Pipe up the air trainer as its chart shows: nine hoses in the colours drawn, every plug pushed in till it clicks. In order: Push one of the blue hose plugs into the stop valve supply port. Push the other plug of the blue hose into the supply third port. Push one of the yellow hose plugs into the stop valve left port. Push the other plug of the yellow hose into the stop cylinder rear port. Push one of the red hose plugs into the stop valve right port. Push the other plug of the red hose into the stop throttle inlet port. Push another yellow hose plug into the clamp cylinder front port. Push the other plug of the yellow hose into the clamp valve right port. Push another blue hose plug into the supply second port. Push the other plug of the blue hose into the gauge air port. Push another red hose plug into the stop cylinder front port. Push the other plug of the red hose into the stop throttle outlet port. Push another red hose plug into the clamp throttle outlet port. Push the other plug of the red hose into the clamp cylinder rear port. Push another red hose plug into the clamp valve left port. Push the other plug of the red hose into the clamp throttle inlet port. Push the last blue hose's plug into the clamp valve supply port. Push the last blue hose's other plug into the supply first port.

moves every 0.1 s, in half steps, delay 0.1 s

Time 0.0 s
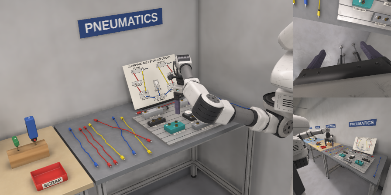C524 R540668592500600500557500582110e553628505

hold
R500494500
R500480500e500482500
R500464500e500464500
R500454500e500454500
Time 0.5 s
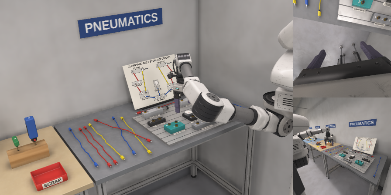C524 R540665592500600500557500582110e553627505

R500456500e500456500
R500464500e498460499
R500480500e498478499
Re500492500
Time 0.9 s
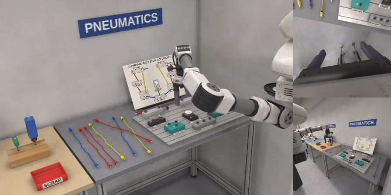C524 R540657592500600500557500582110e553616505

hold
hold
hold
B501501499
B507504494
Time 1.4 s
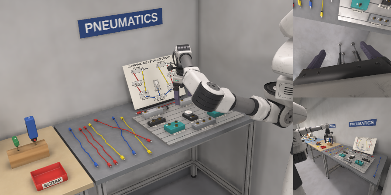C524 R540657592500600500557500582110e553616505

B517509484
B529515474
B539521465
B547525458
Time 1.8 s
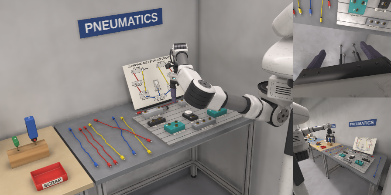C524 R534657603500600500563500578110e541616515

B553527453
B557529449
B558530448
B558530448
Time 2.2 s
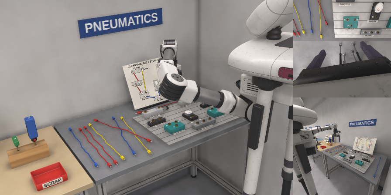C524 R525657624500600500572500569110e524616533

B555528451
B550525455
B542522461
B533518469
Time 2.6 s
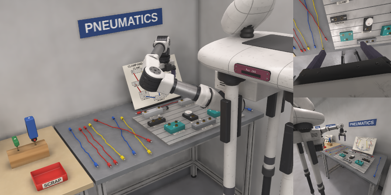C524 R518657651500600500582500558110e501616565

B523513478
B513507488
hold
hold
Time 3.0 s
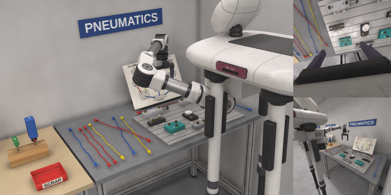C524 R518657659500600500584500554110e496616573

hold
hold
hold
hold
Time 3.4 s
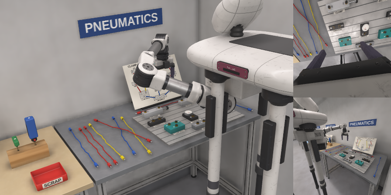C524 R518657659500600500584500554110e496616573

hold
R504496501500500500460
R510492503498500499460
R527488507497500497460
R546486512495500497460
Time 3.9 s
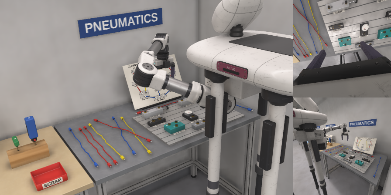C524 R519656659500600499584500554099e497615575

R569488520493500496460
R588490526491498494460
R606494530488498491461e524476575
R616496531486498490500e523496593
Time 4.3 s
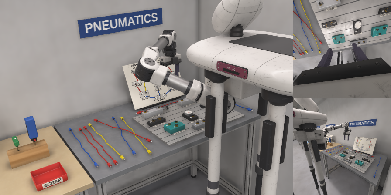C524 R535653664504600493584500555049e500611587

R621498534486500490500e522514603
R621502534486500490500e531510601
R621502534486498490500
R622500532488498491500
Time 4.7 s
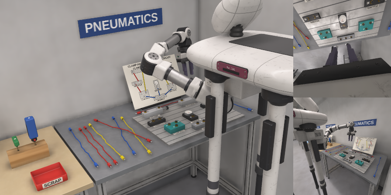C524 R557653670510598484584500555031e505612604

R622498532488498491500
R621500534486498490500
R621500534486498490500e570502585
R619502534488498491500e573504577
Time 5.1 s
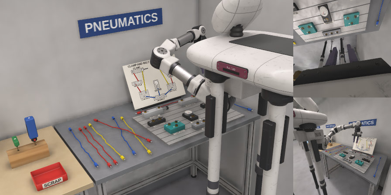C524 R586653678518595473583500556031e520612628

R618506531488498491500e576512574
R614514530488500491500e576522572
R604530530488500491500e570532564
R594548527489498489500e561544558
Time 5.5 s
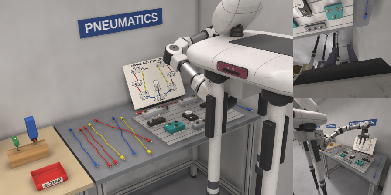C524 R611655685524590464582501557031e537617644

R583570524489498489500e551554549
R573586521488498491500e546562543
R567600520488498491500e543572540
R563606519486498490500e543574534
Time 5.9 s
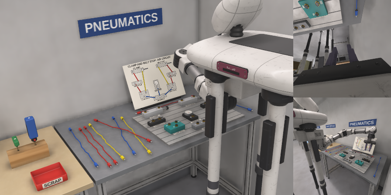C524 R627668689530585457582501557031e545625651

R562608516489498489500
R560608516489498489500
R558606515488498491500
R554604516490498491500
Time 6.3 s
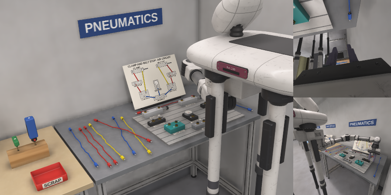C524 R642693694537577448581500558031e559646660

R546594514491498494500
R537584510493498494500
R525566507
R515548504499500498500
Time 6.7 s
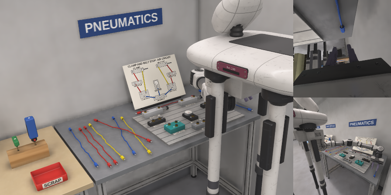C524 R651712696541571444581500559031e569659661

R507528504
R502518501
hold
hold
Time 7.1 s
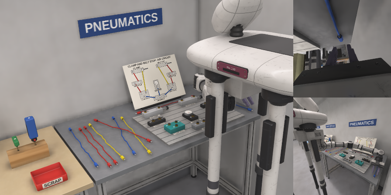C524 R652718697542571443581500559031e571662661

hold
hold
hold
R499508502
R501516502498500499500
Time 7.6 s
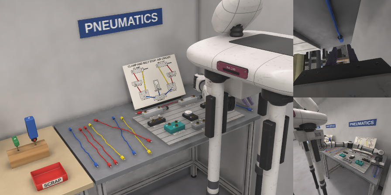C524 R652719697542571443581500559031e571662661

R501522502
R499524502
R499524502
R499520502
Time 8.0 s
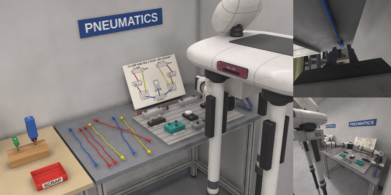C524 R652723697542570443581500559031e573664661

R500514500
R500510500
hold
hold
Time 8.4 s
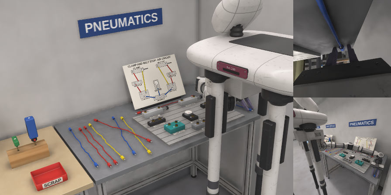C524 R652725697542570443581500559031e574666661

R500502500500500500469
hold
hold
hold
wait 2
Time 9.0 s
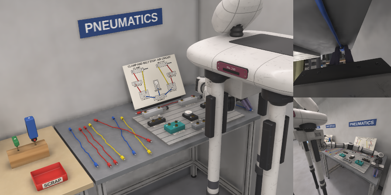C524 R652725698542570443581500559015e574666661

hold
R500496500e501488502
R500488500e498484501
R500476500
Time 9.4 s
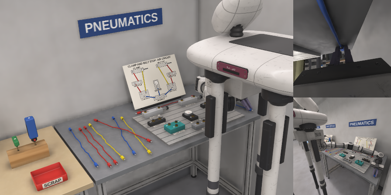C524 R652725698542570443581500559015e574665661

R501472498
R500480500
hold
hold
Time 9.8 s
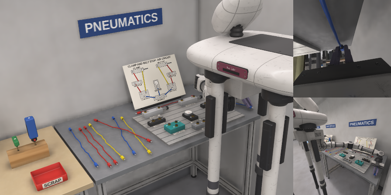C524 R652721697542570443581500559015e573662661

hold
R501494498
R501484498502500501500
R498468493507500504500
R494456484512498509500
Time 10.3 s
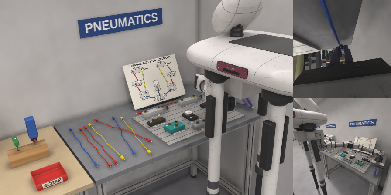C524 R652719697542571443581500559015e572662661

R487440470521496516500
R481426456529496522500
R472418441538496529500
R464420433545494535500
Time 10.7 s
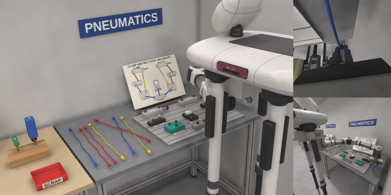C524 R649705690532585459579500561015e557640659

R450434433547492540500e460360456
R436448437549492542500e466398458
R419468447548492544500e466442466
R405484462548492546500e467474477
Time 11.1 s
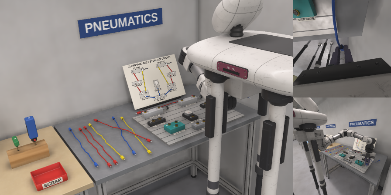C524 R638692676506600494575499566015e549618650

R397500483548492546500e474494487
R396512501550492546500e484516500
R402526519546492545500e498522508
R411534532542492544500e514508510
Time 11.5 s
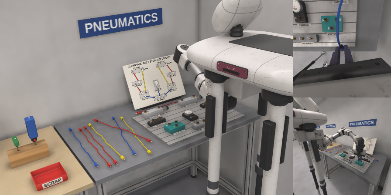C524 R616693673473592529571499570015e544619649

R429540535533494538500
R448542534525496529500
R467540524518498519500
R479534515510498511500
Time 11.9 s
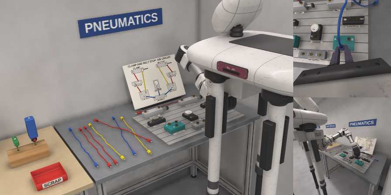C524 R602701680451574546568500573015e549620651

R490524506
R498516501
hold
hold
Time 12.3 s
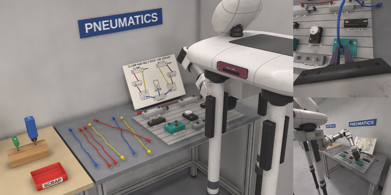C524 R601706681449571547568500574015e550622652

R500500500
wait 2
R502506501
R501512502
R501516502
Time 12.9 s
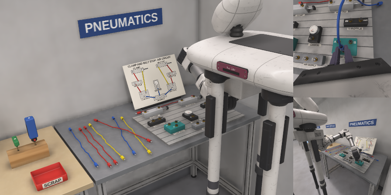C524 R601706681449572547568500574015e551623653

R500516500
R501514498
R501512498
R502510501
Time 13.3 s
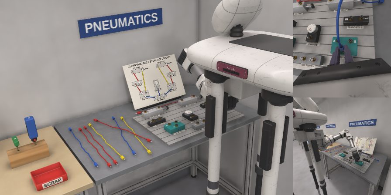C524 R601709682448571548568500574015e552625654

hold
hold
hold
hold
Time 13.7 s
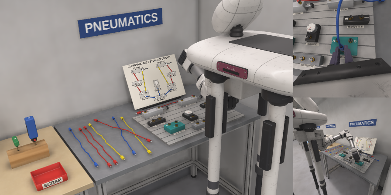C524 R601710682448571547568500574015e552625654

R500506500
R500510500
R502516501
R502522501
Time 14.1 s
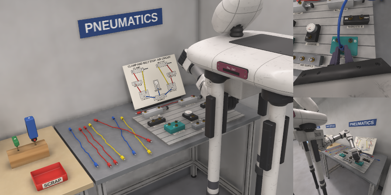C524 R601710682448571548568500574015e552625654

R500528500
R500528500
R500518500
R500510500
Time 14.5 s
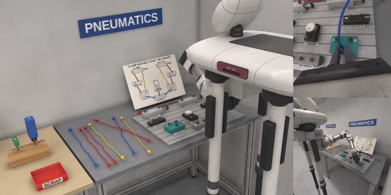C524 R601712682447569549568500574015e553627655

R500504500
R500498500
R500496500
hold
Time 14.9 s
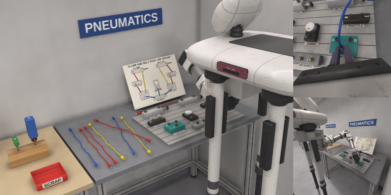C524 R601712682448571547568500574015e552626654

hold
R502496501502500501500
hold
hold
R502498501502500501517
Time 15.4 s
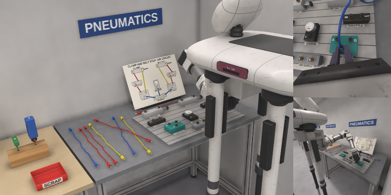C524 R601712682449572547568500574015e552626654

R502500501
hold
R501500498
R503498495
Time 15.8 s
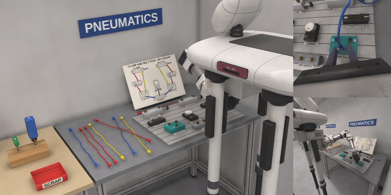C524 R601711682448571548568499574032e552626654

R508492492498500499500
R515482490497498497500
R523476490495496495500
R536474497489488487500
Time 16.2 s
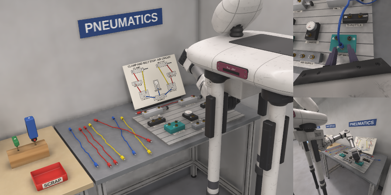C524 R603709680449573546567500574032e553625654

R549474511481480478500
R557482528474472466500
R563488544471464455500
R566494557470458442500
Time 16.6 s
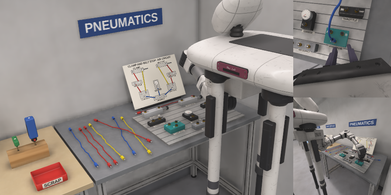C524 R614704683459587527554500584032e553627655

R567498566470454434500
R559502574475452429500
R549502579482452427500
R538502583489452427500
